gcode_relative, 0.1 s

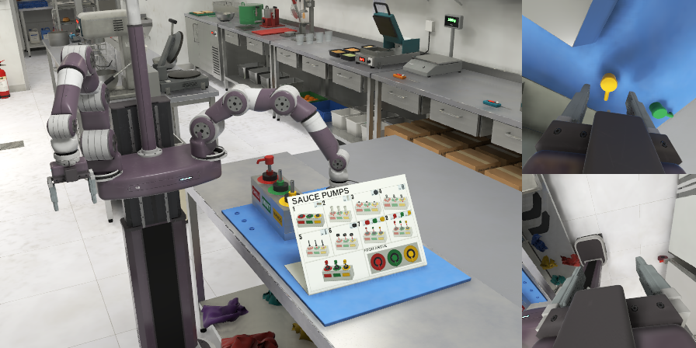R 360 -311 345, 0 0 -100, 0 -100 0, 94. L 355 555 83, 0 0 -100, -34 94 0, 68. Base. Camera 1987 -406 1023, -86 35 -37, 40 92 -4

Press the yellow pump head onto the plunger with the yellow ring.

T2 G91 G1 X-1.3 Y-0.7 Z-7.0
